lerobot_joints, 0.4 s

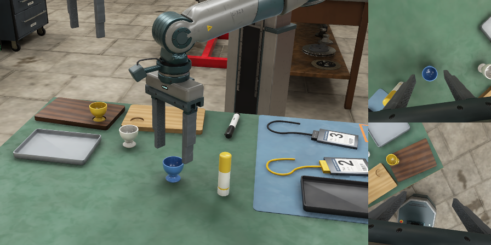R joints 103 27 -98 100 -79 86 -109, 601 -99 212, 0 0 -100, 0 -100 0, 128. L joints 94 42 -109 63 100 -76 19, 735 427 77, 0 0 -100, 0 -100 0, 78. Torso joints 688. Camera 1321 1068 580, -62 -64 -45, -72 69 1
{"right_j1.pos": 103.3, "right_j2.pos": 27.4, "right_j3.pos": -98.2, "right_j4.pos": 99.7, "right_j5.pos": -78.9, "right_j6.pos": 86.1, "right_j7.pos": -108.9, "right_grip.pos": 100, "left_j1.pos": 93.5, "left_j2.pos": 42.3, "left_j3.pos": -109.1, "left_j4.pos": 63.2, "left_j5.pos": 99.9, "left_j6.pos": -75.9, "left_j7.pos": 19.2, "left_grip.pos": 61, "t1.pos": 688.4}

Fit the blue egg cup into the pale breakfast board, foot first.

{"right_j1.pos": 103.3, "right_j2.pos": 27.4, "right_j3.pos": -98.2, "right_j4.pos": 99.7, "right_j5.pos": -78.9, "right_j6.pos": 86.1, "right_j7.pos": -108.9, "right_grip.pos": 100, "left_j1.pos": 91.3, "left_j2.pos": 41.9, "left_j3.pos": -109.0, "left_j4.pos": 62.6, "left_j5.pos": 99.2, "left_j6.pos": -73.9, "left_j7.pos": 19.1, "left_grip.pos": 61, "t1.pos": 688.3}
